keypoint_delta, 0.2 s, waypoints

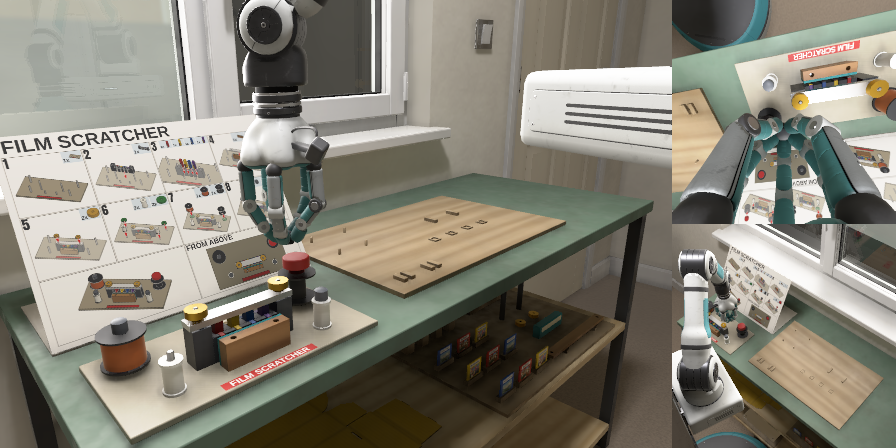R -72 203 637, 0 100 1, -92 0 39, 11, tips 0 -16 147, 14 -5 147, 8 10 147, -7 10 147, -14 -4 146. Base. Camera 1103, -1 29 96, 100 2 0

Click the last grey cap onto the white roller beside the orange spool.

R462500446489500502510500495t500514493i481505488m489484488r510484488l516504490 B500500500
